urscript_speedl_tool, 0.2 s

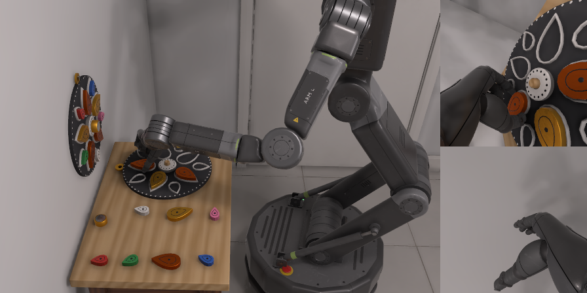R -152 374 1487, -80 19 -56, -59 -11 80, 96, tips 15 -12 123, 21 106 124, 4 106 125, -13 107 122, -28 104 102. L -210 901 1098, -41 91 1, -2 0 -100, 24, tips 15 -20 124, 15 -72 126, 6 -45 63, -10 -43 56, -22 -42 51. Base. Camera 1685, 0 61 79, 100 0 0

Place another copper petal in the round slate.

speedl(in_tool([0.000, 0.000, 0.000, 0.00, 0.00, 0.00]), a=5) # right
rq_move(0) # right
set_thumb([0.000, 0.000, 0.000]) # right
set_index([0.000, 0.000, 0.000]) # right
set_middle([0.000, 0.000, 0.000]) # right
set_ring([0.000, 0.000, 0.000]) # right
set_little([0.000, 0.000, 0.000]) # right
speedl(in_tool([-0.008, -0.003, -0.020, 0.00, 0.00, 0.00]), a=5) # left
rq_move(184) # left
set_thumb([0.001, 0.012, 0.001]) # left
set_index([-0.002, -0.017, 0.001]) # left
set_middle([0.000, 0.000, 0.000]) # left
set_ring([0.000, 0.000, 0.000]) # left
set_little([0.000, 0.000, 0.000]) # left
set_base([0.000, 0.000, 0.00])
